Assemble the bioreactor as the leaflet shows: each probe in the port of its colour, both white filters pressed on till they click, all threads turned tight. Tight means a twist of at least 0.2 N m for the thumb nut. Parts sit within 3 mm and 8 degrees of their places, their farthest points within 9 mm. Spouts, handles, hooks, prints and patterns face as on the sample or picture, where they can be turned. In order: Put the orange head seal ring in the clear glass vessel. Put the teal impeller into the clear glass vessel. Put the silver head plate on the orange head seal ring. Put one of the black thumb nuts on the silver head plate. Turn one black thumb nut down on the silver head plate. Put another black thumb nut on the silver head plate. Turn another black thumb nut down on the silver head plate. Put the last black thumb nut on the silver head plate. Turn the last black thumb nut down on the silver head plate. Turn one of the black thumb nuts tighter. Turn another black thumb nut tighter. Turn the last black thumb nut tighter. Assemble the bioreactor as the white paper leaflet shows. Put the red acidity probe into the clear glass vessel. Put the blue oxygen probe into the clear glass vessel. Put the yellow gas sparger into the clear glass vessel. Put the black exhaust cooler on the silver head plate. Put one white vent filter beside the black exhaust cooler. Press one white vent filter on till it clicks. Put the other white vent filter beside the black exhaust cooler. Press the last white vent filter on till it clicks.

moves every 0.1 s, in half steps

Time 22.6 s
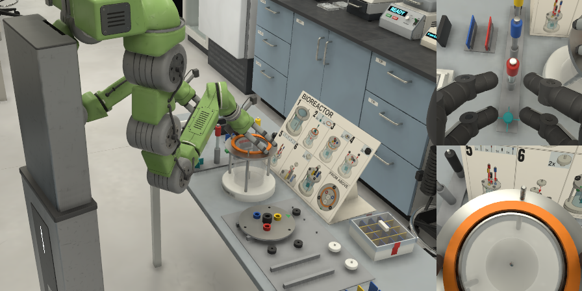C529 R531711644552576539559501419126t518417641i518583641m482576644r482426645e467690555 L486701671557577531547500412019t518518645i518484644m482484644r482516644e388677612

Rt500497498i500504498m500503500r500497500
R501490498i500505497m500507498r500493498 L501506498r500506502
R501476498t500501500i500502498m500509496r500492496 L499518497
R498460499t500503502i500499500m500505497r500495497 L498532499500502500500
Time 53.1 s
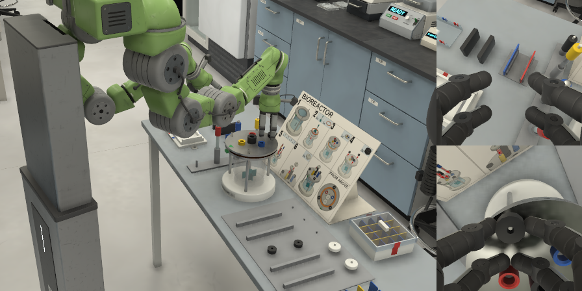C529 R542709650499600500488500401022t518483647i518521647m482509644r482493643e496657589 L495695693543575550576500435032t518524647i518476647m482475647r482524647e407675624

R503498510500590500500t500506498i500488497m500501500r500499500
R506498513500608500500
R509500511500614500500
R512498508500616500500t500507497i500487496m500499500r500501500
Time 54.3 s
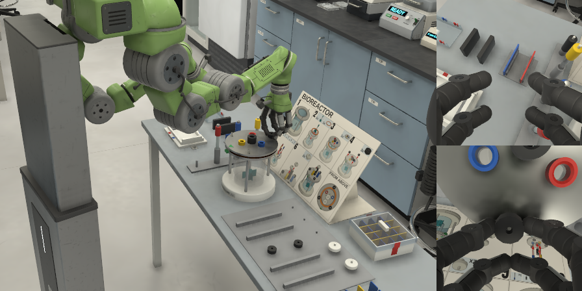C529 R550709651500600500448500586021t518482647i518519647m482507643r482495642e501646591 L495695693543576550576500435032t518524647i518476647m482475647r482524647e407675624

R503498484500616500500t500512496i500484494m500497499r500503499
R500500483500616500500t501511496i500485495m500498499r500502499e499498491
R496500482500616500500i500486495m500499499r500501499e497504490
R493498483500616500500t500510497i500487496e495506490
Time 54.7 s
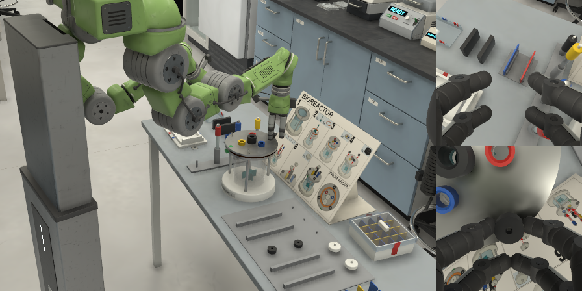C529 R550709648500600500530500595021t519482647i518519647m482508643r482494643e500645589 L495695693543575550576500435032t518524647i518476647m482475647r482524647e407675624

R488500485500616500500i500488496m500499500r500501500e492506491
R486500487500616500500t500511496i500486495e492498491 Le502500501
R485498488500616500500t501510496e492504493
R484500492498616499500t501509497i499488496m500499500r500500499e491502495 Le503508503
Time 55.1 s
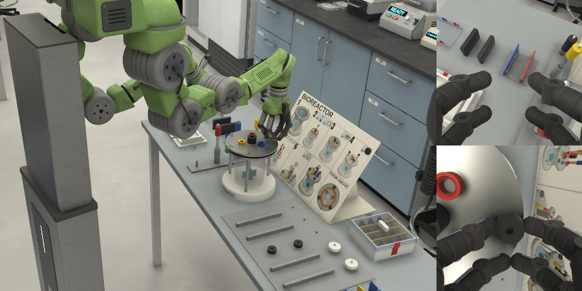C529 R547709646500600500591500541021t518482647i518519647m482508643r482494643e498646586 L495695693543576550576500435032t518524647i518476647m482475647r482524647e407675624

R482500496498616499500t500508497i499489496m500501500r500499500e492504497
R481498500500616500500t500507497r500498500e492502497
R482500502500616500500e494504500
R484500505500616500500t500509497i499485495m500498499r500502499e495500502
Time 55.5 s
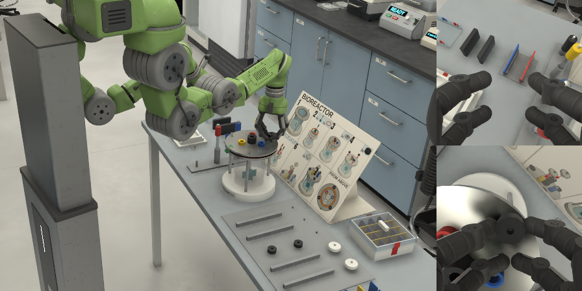C529 R544709646500600499591500459021t518483646i518520647m482509643r482492643e496647585 L495695693543575550576500435032t518524647i518476647m482475647r482524647e407676624

R485498507500616500500t500512495i499480492m500493497r500507497e496498505
R489498509500604500500t500514495i499478492m500491496r500509496e498500506
R491500508500580500500
R494498504500550500500i499479492
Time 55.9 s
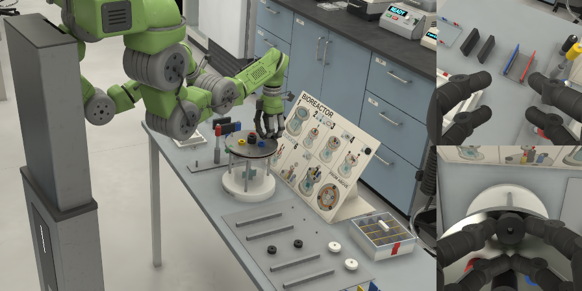C529 R542709648499600500546500411021t518483646i518520647m482507642r482495642e496647586 L495695693543575550576500435032t518524647i518476647m482475647r482524647e407676624

R496498501500522500500t500512495i499480492m500495497r500506497
Rt500511495i499482493m500496498r500504498
Rt500510496i499483494m500498499r500503499
Ri499483494
R499498497500498500500t500505499i500491498m500499500r500501500
R499494497500494500500t500501500i500499500r500501500
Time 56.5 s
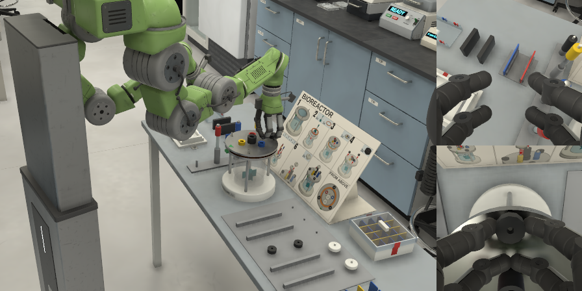C529 R542709648499600500541500409022t518483647i518520647m482508643r482494642e496646586 L495695693543575550576500435032t518524647i518476647m482475647r482524647e407676624

R499492496500482500500t500499500i500501500m500501500r500499500
R506494496500464500500t500499499i500501499r500498499
R508494494500438500500t500498499i500501499m500502499
R509496493502408501500t500498500i500502500m500503500r500497500
